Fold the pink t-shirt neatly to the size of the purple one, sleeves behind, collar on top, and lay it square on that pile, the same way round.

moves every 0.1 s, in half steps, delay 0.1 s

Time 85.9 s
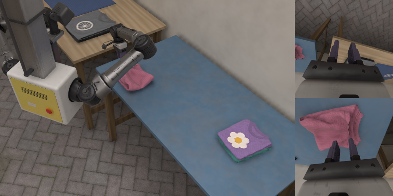C546 R463808632511598485446519582023e500743573 L350791651500600500431500572028e271763648

R523498436508500506500e542506425
R523500436508500506500e540514425
R523502438507500505500e535514429
R521504442505500503500
R519506445504500505500
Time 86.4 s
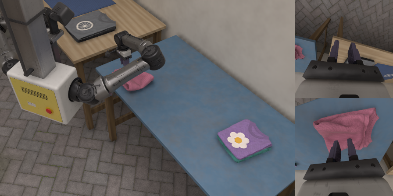C546 R468808616506600492445510583022e510745553 L350791652500600500431500572028e271763648

R519510445504500505500
R520514446503500502500e526538438
R518518449503500502500e527550441
R517520451503500502500
R516522453505500503500
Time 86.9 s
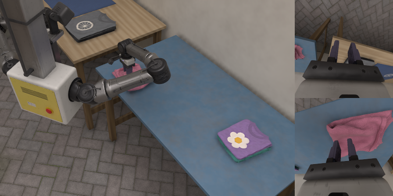C546 R473811601503600496445505583022e517754536 L350791652500600500431500572028e271763648

R516524455505500503500
R515524461
R507516476502500501500
hold
hold
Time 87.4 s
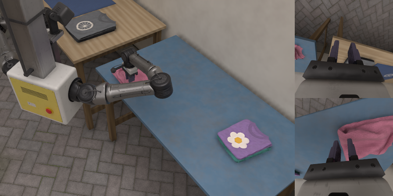C546 R477817591500600500445500583022e520764523 L350791651500600500431500572028e271763648

hold
hold
hold
R501516498
R504530498
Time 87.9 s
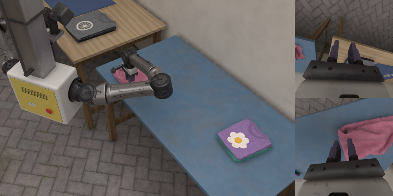C546 R476817591500600500445500583022e520764523 L350791652500600500431500572028e271763648

R502538497e506526499
R501536498
R498534499
R497532501
R494532501
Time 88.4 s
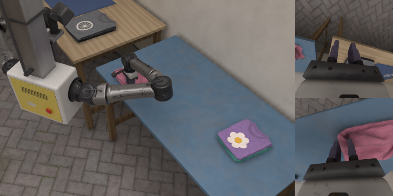C546 R477825591500600500444500583022e521768523 L350791652500600500431500572028e271763648

R494534501
R493532503
R493530503
R494526501
R496522499
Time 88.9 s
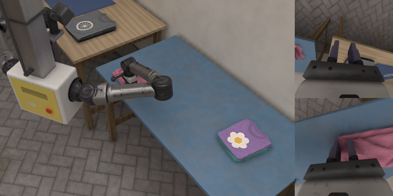C546 R475834591500600500444500583022e521770526 L350791652500600500431500572028e271763648

R498518499e503514499
R500516500e503518499
R500512500
R500510500
hold
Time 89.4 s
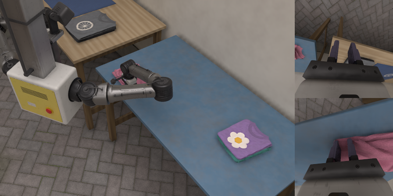C546 R475838591501600500444500583022e522773527 L350791652500600500431500572028e271763648

hold
hold
R500492500
R500478500
R500470500
